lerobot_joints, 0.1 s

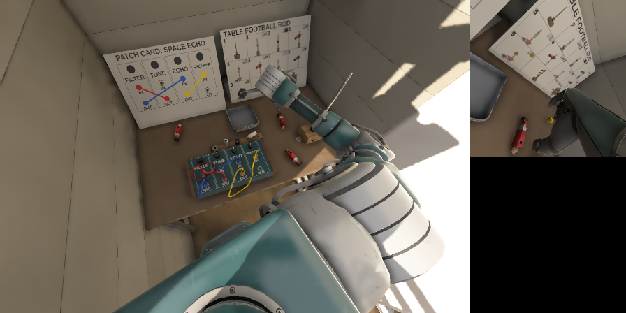R joints 11 53 -12 108 11 -92 40, 479 -452 869, -19 -37 -91, 85 -53 4, 48, tips 15 3 125, 15 88 126, 7 43 74, -10 40 66, -22 40 60. Torso joints 696. Head -30 63. Camera 107 -36 1397, 39 -22 -89, -50 -87 0
{"j1.pos": 10.9, "j2.pos": 52.9, "j3.pos": -11.6, "j4.pos": 107.9, "j5.pos": 10.6, "j6.pos": -92.3, "j7.pos": 40.1, "grip.pos": 50, "thumb_x.pos": 15.4, "thumb_y.pos": 3.1, "thumb_z.pos": 124.7, "index_x.pos": 15.1, "index_y.pos": 88.1, "index_z.pos": 125.6, "middle_x.pos": 6.6, "middle_y.pos": 43.3, "middle_z.pos": 73.7, "ring_x.pos": -10.0, "ring_y.pos": 40.0, "ring_z.pos": 66.0, "little_x.pos": -21.7, "little_y.pos": 39.6, "little_z.pos": 59.7, "t1.pos": 695.8, "pan.pos": -29.9, "tilt.pos": 62.9}

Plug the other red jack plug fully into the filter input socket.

{"j1.pos": 8.7, "j2.pos": 52.8, "j3.pos": -5.7, "j4.pos": 111.9, "j5.pos": 16.0, "j6.pos": -91.4, "j7.pos": 42.2, "grip.pos": 34, "thumb_x.pos": 15.4, "thumb_y.pos": 14.1, "thumb_z.pos": 124.7, "index_x.pos": 15.1, "index_y.pos": 77.1, "index_z.pos": 125.6, "middle_x.pos": 6.6, "middle_y.pos": 43.3, "middle_z.pos": 73.8, "ring_x.pos": -10.4, "ring_y.pos": 40.2, "ring_z.pos": 65.2, "little_x.pos": -21.5, "little_y.pos": 39.5, "little_z.pos": 59.7, "t1.pos": 695.8, "pan.pos": -29.9, "tilt.pos": 62.9}
